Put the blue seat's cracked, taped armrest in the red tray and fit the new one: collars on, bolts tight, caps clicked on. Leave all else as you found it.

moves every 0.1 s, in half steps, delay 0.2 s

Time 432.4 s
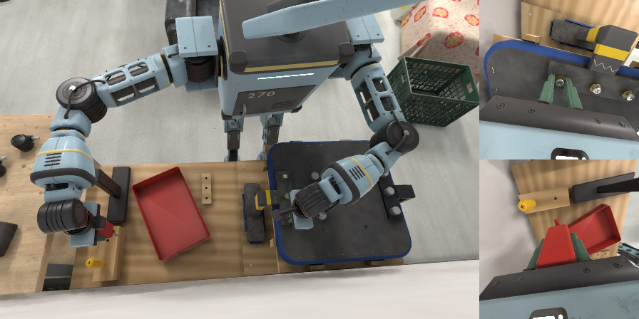C567 R408713277500600500491500600042e405657354 L558719290500600500495500600019e622662332

R470536495 L499460502
R490508498 L506462502e502474501
L530468501
L554482504
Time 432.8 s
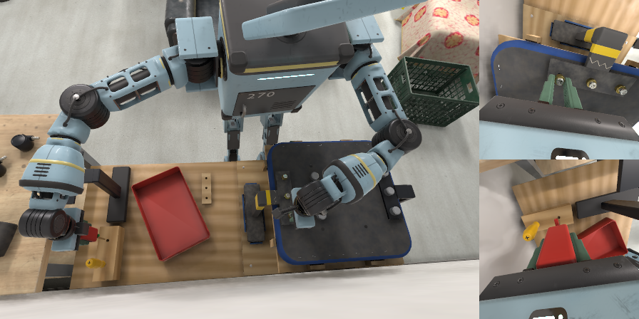C567 R394723276500600500495500600042e407659351 L557714290500600500495500600019e622659332

R504502500 L567504505
L565518504
L540534503
L513542501
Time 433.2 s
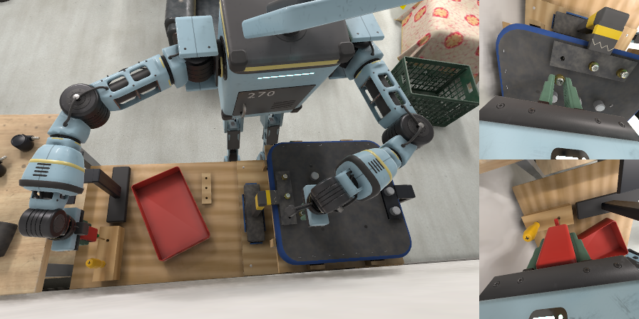C567 R394723276500600500495500600042e407659351 L567710290500600500495500600019e631657335

L501544498501500498500
L500542500500500500518
L500526500
hold
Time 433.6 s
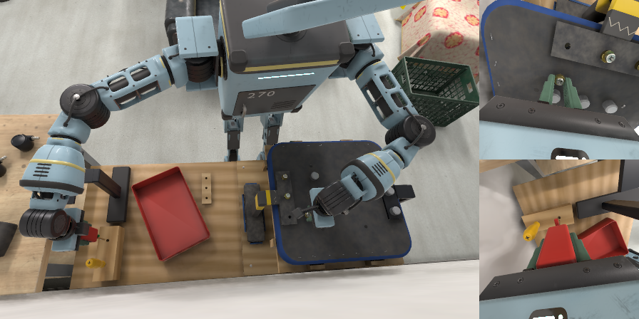C567 R394723276500600500495500600042e407659351 L572718291500600500495500600019e634661336

hold
hold
hold
hold
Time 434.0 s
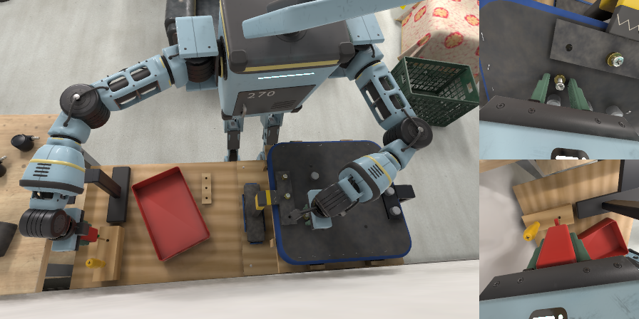C567 R394723276500600500495500600042e407659351 L572722291500600500495500600037e634663336

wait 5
L500500500
hold
R498498499
hold
hold
L499480502e499482497
L499460502
R500496500 L500450500
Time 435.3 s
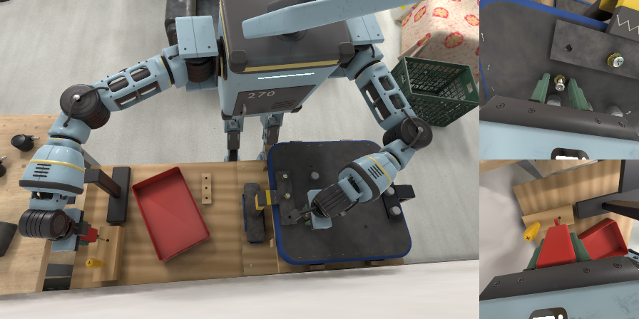C567 R394723275500600500494500600042e407659351 L572722291500600500495500600037e634663336

L497454503
L482464519
L464478537
L451490554
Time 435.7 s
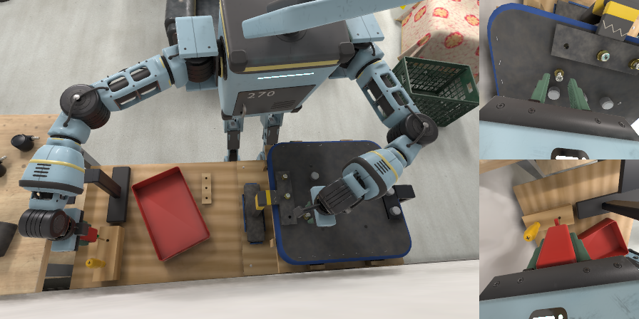C567 R394723275500600500495500600042e407659351 L572712291500600500495500600037e634658336

L444496560
L449508555e478500491
L458518546
L476526527
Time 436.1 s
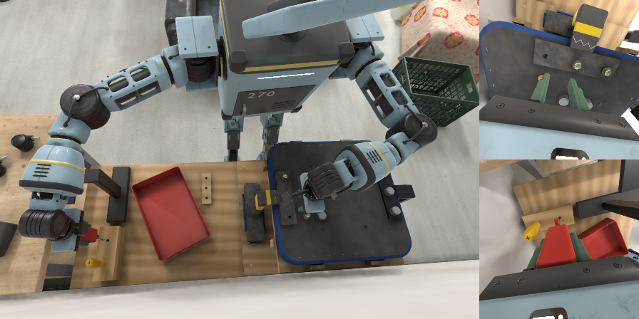C567 R394723275500600500494500600042e407659351 L562709301500600500495500600037e631657335

L493532508
L500538500
L500534500
L502522501
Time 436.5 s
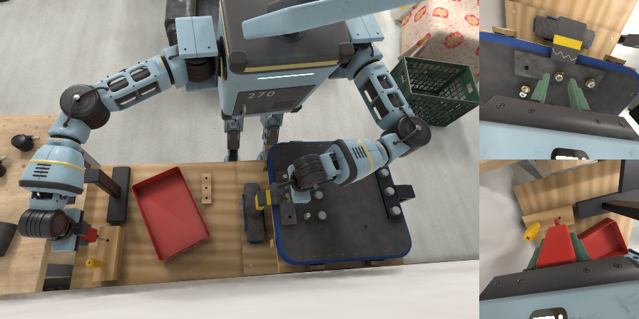C567 R394723275500600500495500600042e407659351 L556715307500600500495500600037e629659334

hold
hold
L500498500500500500463
hold
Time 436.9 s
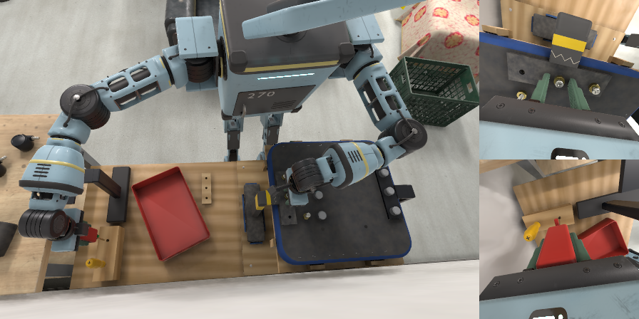C567 R394723275500600500494500600042e407659351 L556720307500600500495500600037e629662334

hold
hold
hold
hold
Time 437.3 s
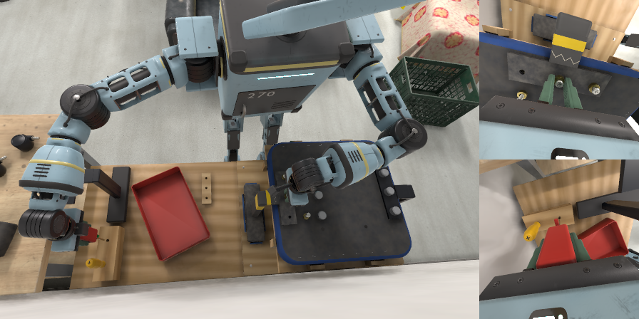C567 R394723275500600500495500600042e407659351 L556719307500600500495500600019e629662334

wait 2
L500498500
L500484500
L500468500
L502460501
L506462502
L527470502
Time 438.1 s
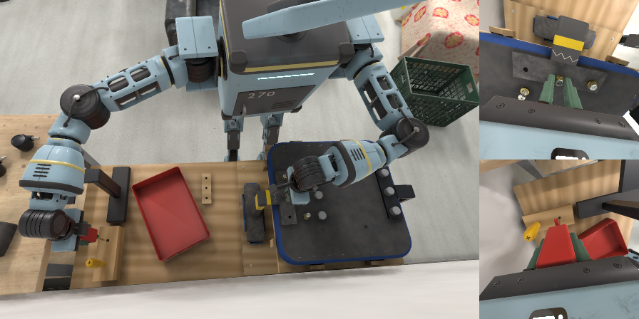C567 R394723275500600500494500600042e407659351 L556715307500600500495500600019e629660334

L554482504e545484516
L567500505
L565518504
L540534503
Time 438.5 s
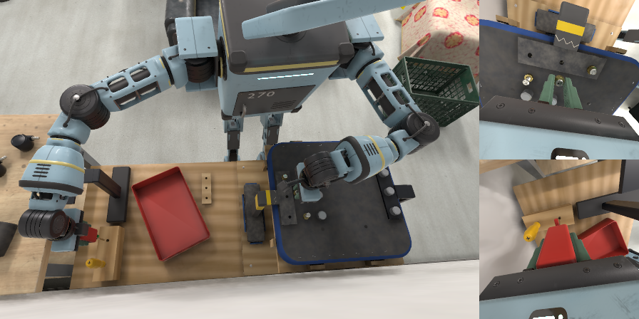C567 R394723275500600500494500600042e407659351 L564710308500600500495500600019e634657336

R500500500 L513542501
R497512501 L500544500
R497524503 L500542500500500500518
R499526504 L500526500
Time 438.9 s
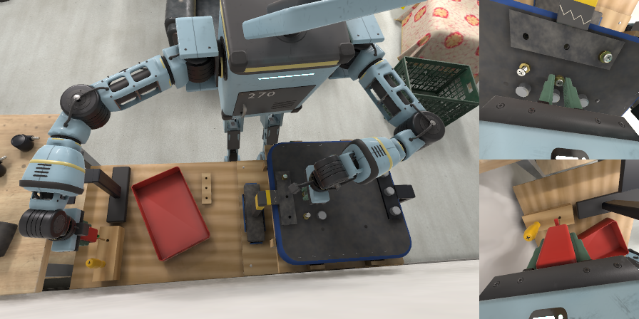C567 R394724275500600500495500600042e407659351 L571717308500600500495500600019e642660339

R501526503 L500508500
R500526500
R500526500
R500524500
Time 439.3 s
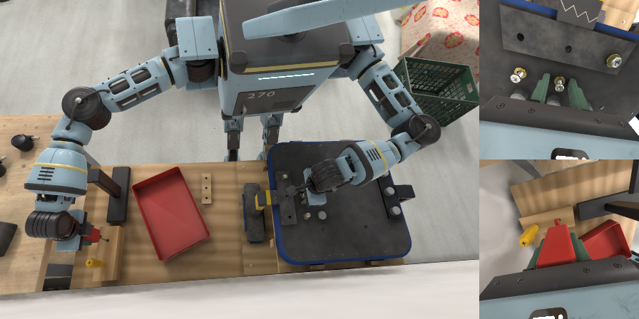C567 R394730276500600500494500600042e407661351 L571721308500600500495500600037e641663339

R499522502
R499514502
hold
hold
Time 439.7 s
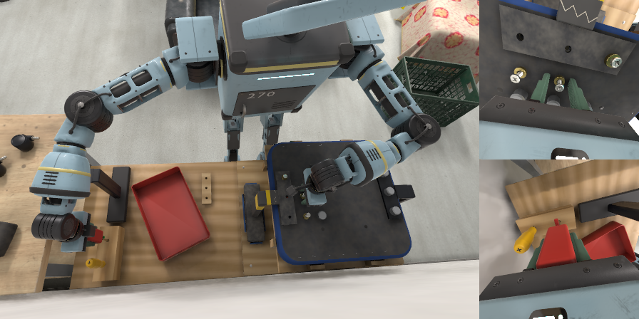C567 R394735276500600500494500600042e408663350 L571721308500600500495500600037e641663339

hold
R500518500 L500480500
R500538500 L500460500
R500546500 L500452500
R500544500500500500530 L499456504e499470497
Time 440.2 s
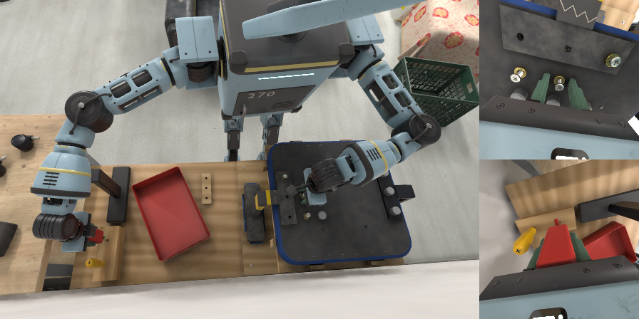C567 R394737276500600500495500600042e409664349 L571720308500600500495500600037e641662339

R500528500 L482466519
L466478538
L452488552
L445498558
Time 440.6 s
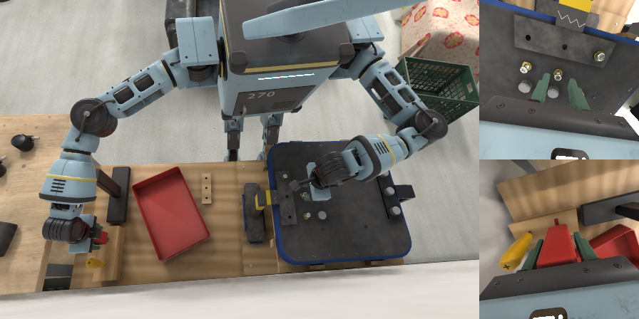C567 R394746276500600500494500600063e410667347 L569711310500600500495500600037e641657339

L449508555
L458516546
L476526527
L492534510
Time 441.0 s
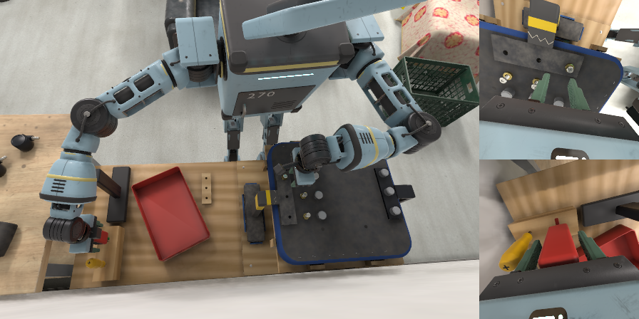C567 R394746276500600500494500600072e410667347 L559710321500600500495500600037e634657336

L500538500
L501534498
L500522500
hold
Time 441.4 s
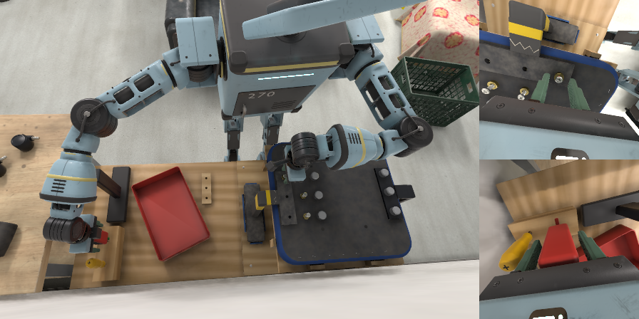C567 R394746276500600500494500600072e410667347 L556717325500600500495500600037e632661335

hold
L500500500500500500463
hold
hold
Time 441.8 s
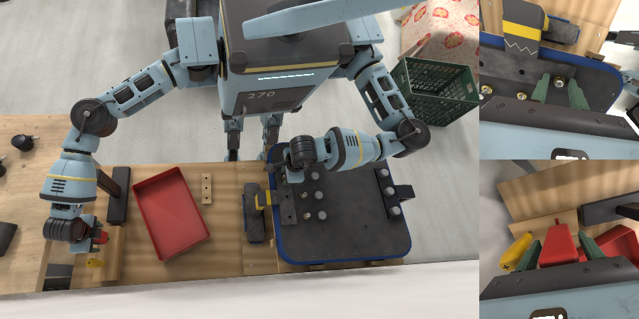C567 R394746276500600500494500600072e410667347 L555719325500600500495500600037e632663335

hold
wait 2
R500492500500500500504
R500458500
R500418500 L500496500
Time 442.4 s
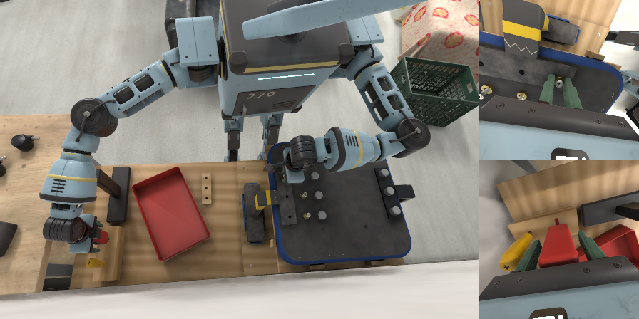C567 R394746276500600500494500600072e410667347 L555720325500600500495500600019e632663335

R502398501 L500482500
R509402504 L500468500e498474499
R544426508 L500462500
R580454514 L504462501
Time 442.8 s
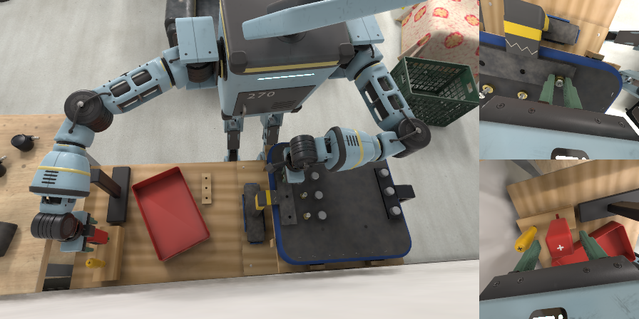C567 R394731276500600500494500600076e408662350 L555718325500600500495500600019e632662335

R599476521500502500500 L529470503
R607486522e491490518 L555480502
R611492524e497492503 L568502503
R612494522e501496496 L563520503
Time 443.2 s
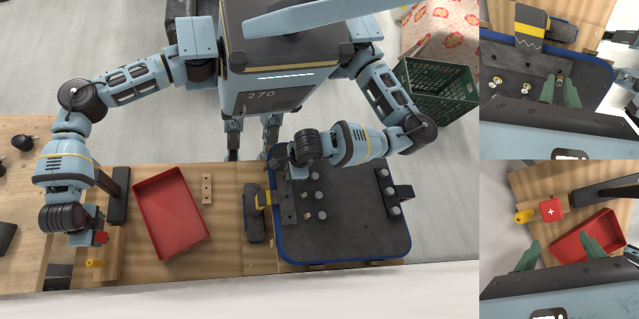C567 R408720279500600499495500600076e405659356 L558710325500600500495500600019e634657336

R610496521 L538534502
R610494521 L513538499
R607498522 L502546501
R607496522 L500542500500500500518
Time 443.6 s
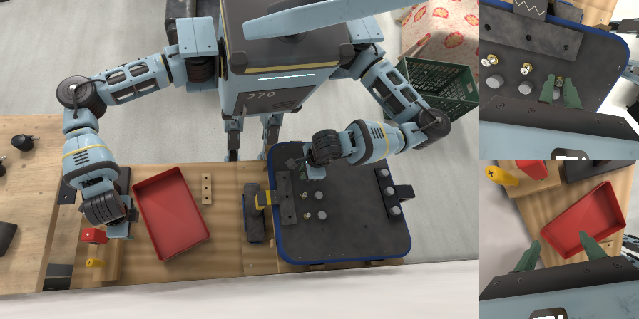C567 R432718284499600499495501600076e404657356 L570713326500600500495500600019e646659341

R609494523 L501526498
R609494523e527498457
R607494522e534496451
R608494520e540498447
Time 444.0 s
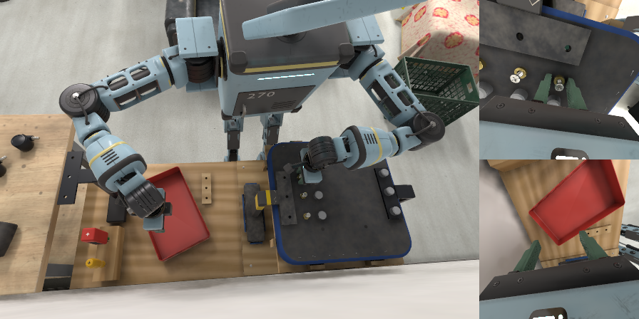C567 R456717289500600499495501600076e408658349 L570722326500600500495500600036e646664342

R607496522503502499500e546502443
R607494522e550502442 L500496500
R607494522e557502441 L499480502
R610492521e566500442 L500460500
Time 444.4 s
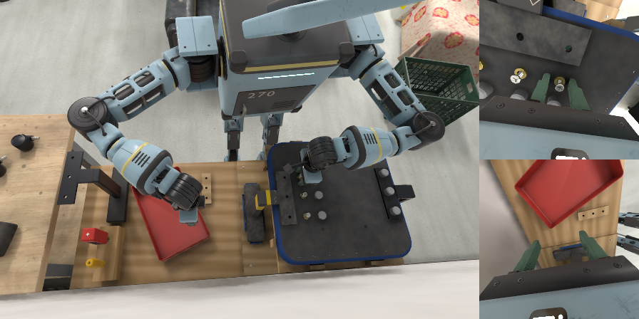C567 R479715293500600500496500600076e416658338 L570722326500600500495500600037e646663342

R609494523e572500442 L500454500
R607494522e577498446 L505452493500500500540
R607498522 L529460469500500500540
R606494520 L556460438500498500540
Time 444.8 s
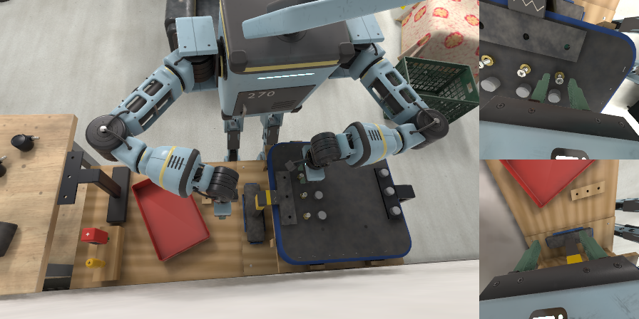C567 R503714298500600500496500600076e431658325 L570714325500600500495500600037e646660342

R607502522 L569466426500500500540
R602504520 L567466427500500500536
R561504513 L542478454
R520502504
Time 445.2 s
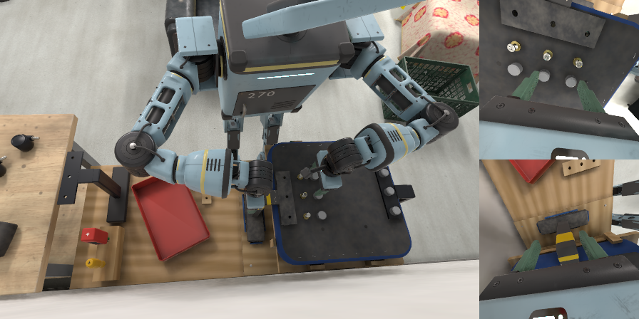C567 R526714303500600500496500600076e450659315 L580706315500600500495500600083e651656345

R498500499 L498500499
hold
hold
hold
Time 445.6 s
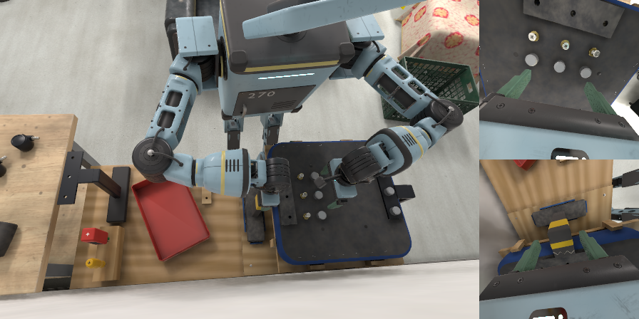C567 R534714304500600500496500600076e457660313 L585703309500600500494500600104e653654346

hold
hold
hold
L502502501
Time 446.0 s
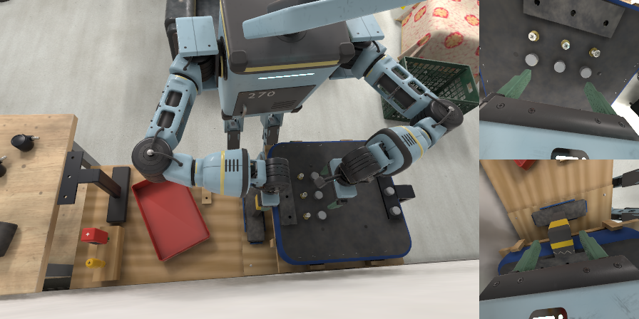C567 R534714304500600500496500600076e457660313 L585704309500600500494500600104e653654346

hold
L500500500
R500516500e501500498
R499546502500498500500 Le500492500
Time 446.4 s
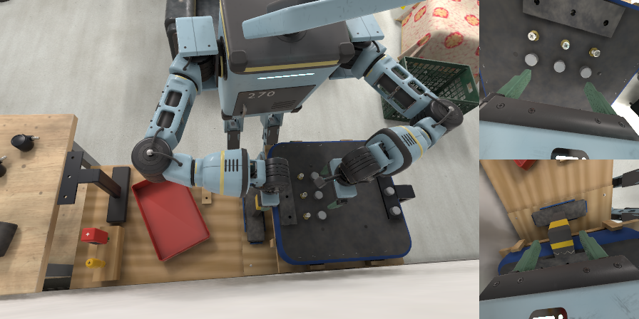C567 R534714304500600500496500600076e457660313 L585704309500600500494500600104e653655346

R499568502
R502568501500498500500
R499554502500498500460
R500524500500500500460
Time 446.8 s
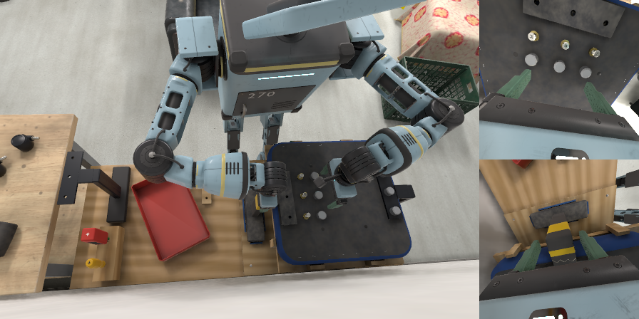C567 R534722305500600500496500600076e457663313 L585703309500600500494500600104e653653346

R500506500500500500460
R500500500500500500460
R500500500500500500490
R500500500500500500490
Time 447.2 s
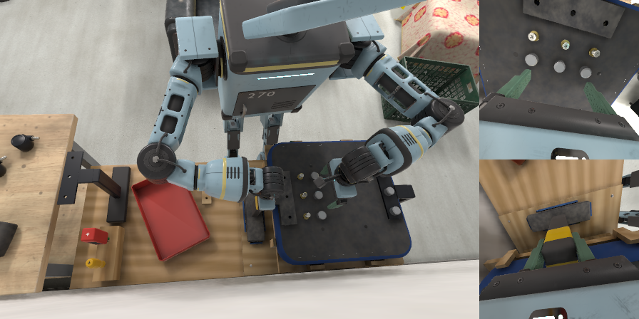C567 R534730305500600500495500600050e458667313 L585704309500600500494500600104e653653346

R500488500500500500490
R500466500
R494442498
R483426500
R465434495498490499500
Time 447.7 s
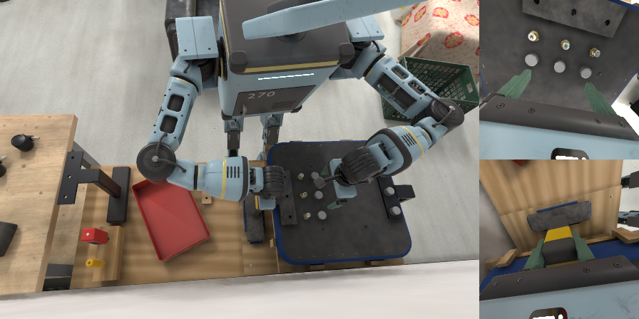C567 R534727305500600500495500600050e458665313 L585704309500600500494500600104e653654346

R444452485498470499500
R426470475500452500500
R421478471500444500500e433484530
R438486478501454498500e447488525
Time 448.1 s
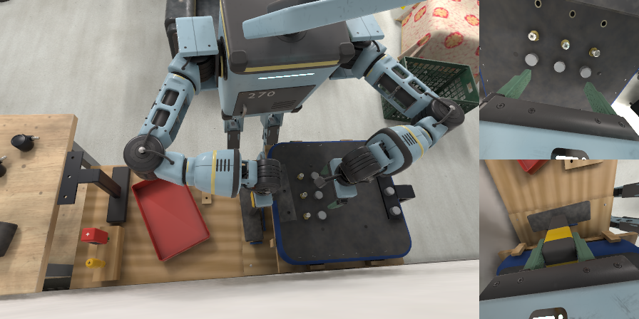C567 R526715303500600500484500599050e450659315 L585704309500600500494500600104e653654346

R472492489e476494512
R496496499500496500500e495498502
Re500496500
hold
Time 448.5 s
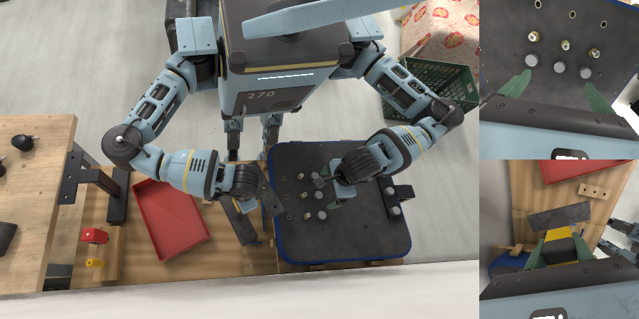C567 R513712299500600500455500589050e440657320 L585704309500600500494500600104e653654346

hold
hold
B499497500
B498493500
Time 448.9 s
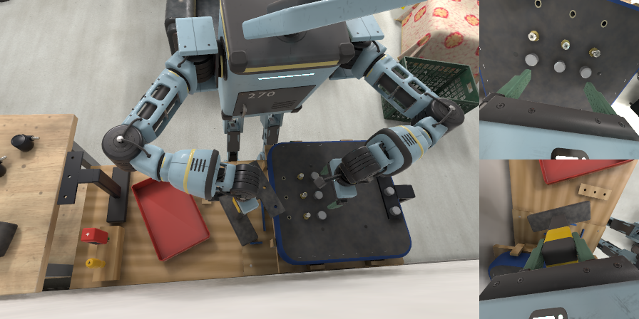C567 R514712299500600500455500589050e440657320 L585704309500600500494500600104e653654346

B496488500
B494483500
B493478499
B492474499
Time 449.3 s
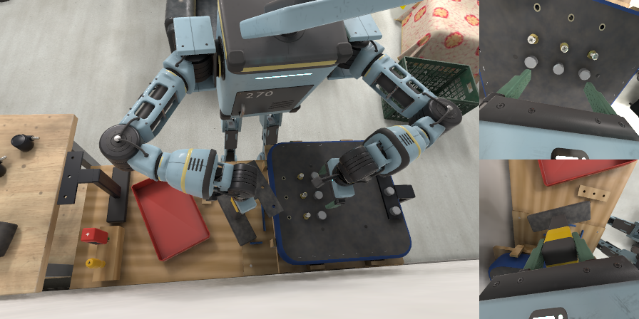C567 R511712299500600500455500589050e437657320 L583704309500600500494500600104e650654347

B491471500
B490468500
B489466499
B488464499
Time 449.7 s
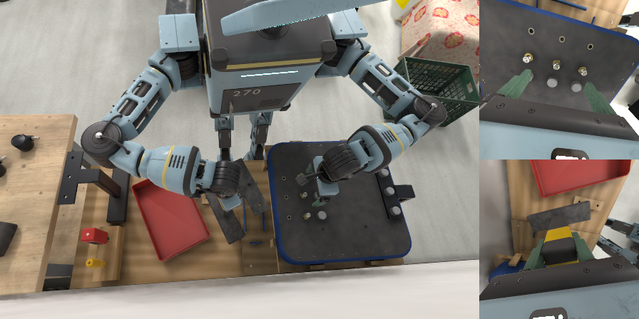C567 R500712301500600500455500589050e426657322 L571704311500600500494500600104e639654348

B488463500
B488463500
B489464499
B489465499
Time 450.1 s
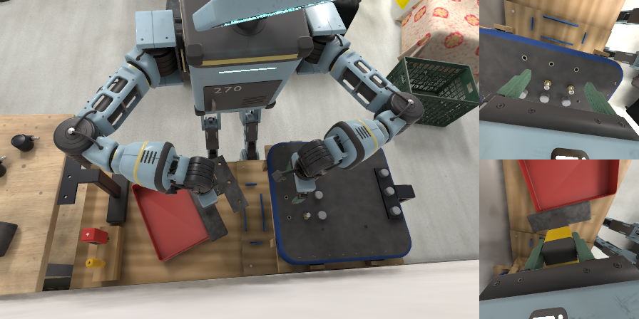C567 R483712303500600500455500589050e409657324 L555704313500600500495500600104e622654350

B489467499
B490469500
B491472500
B493476500
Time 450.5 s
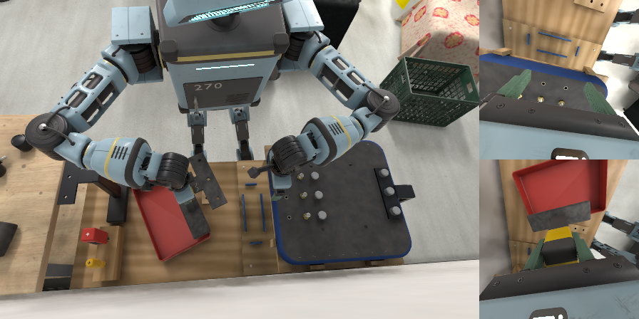C567 R467712306500600500456500590050e393657327 L538704315500600500495500600104e606654352

B494481499
B495485499
B497490500
B498495500
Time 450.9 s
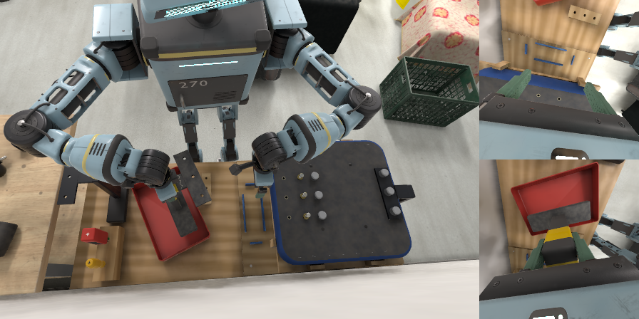C567 R455712307500600500456500590050e382657329 L527704317500600500495500600104e595654354

hold
hold
hold
hold
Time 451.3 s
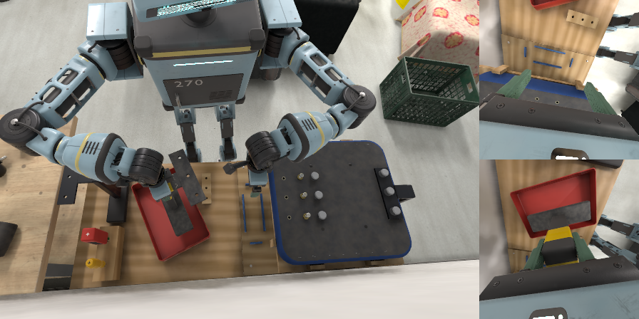C567 R453712308500600500456500590050e379657329 L524704318500600500495500600104e592654354

hold
hold
hold
R469484486
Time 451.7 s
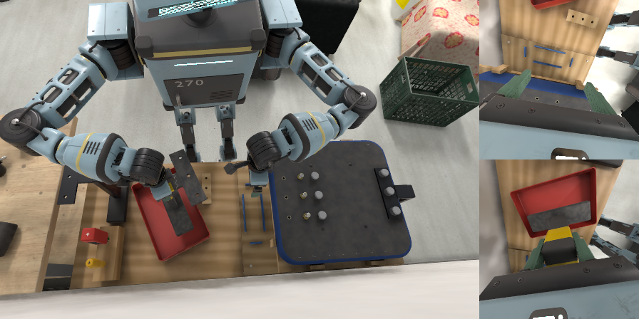C567 R453712308500600500456500590050e379657329 L524704318500600500495500600104e592654354

R439476470
R433492468500500500500
R449514476500498500500
R473516487
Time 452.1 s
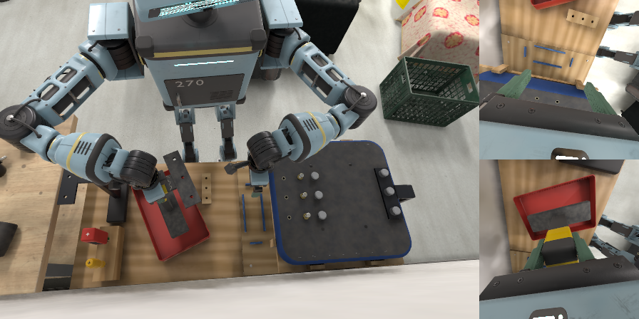C567 R447710305500600500456500590050e374656332 L525704318500600500495500600104e592654354

hold
hold
hold
R498524499
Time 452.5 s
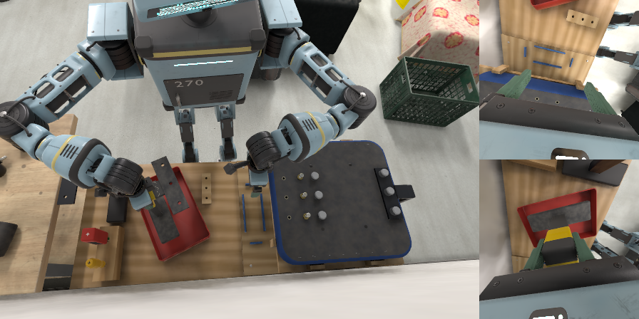C567 R440713301500600500455500589050e370658335 L524704318500600500495500600104e592654354

R497556497500498500500
R496572500e499528502
R500566500501498498500e504524500
R501550503e504520500
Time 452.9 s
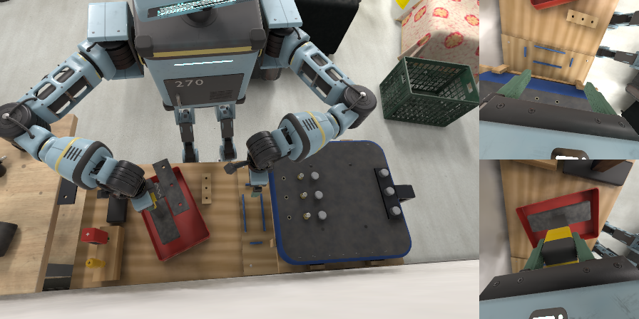C567 R439719301500600500454500589050e370661335 L524704318500600500495500600104e592654354

R501536503502500501526e504514500
R500516500
R500502500
hold
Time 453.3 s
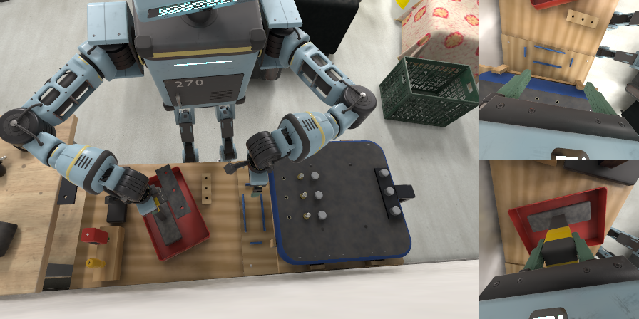C567 R439731301500600500454500589051e371665335 L524704318500600500495500600104e592653354

R499494502
R500458500
R497424501500504500500
R489422506500524500500
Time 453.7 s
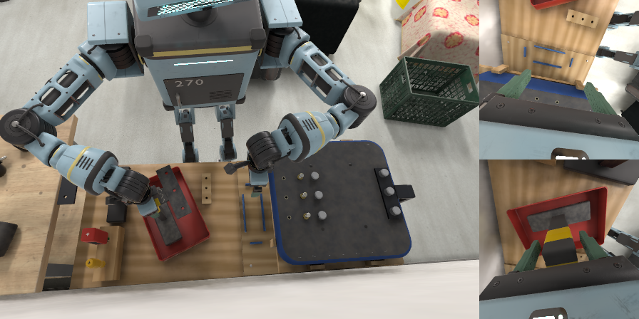C567 R439731301500600500454500589076e371665335 L524704318500600500495500600104e592653355

R476442512500548500500
R468466516500566500500e470482521
R466482517500574500500e470486523
R465492519502576501500
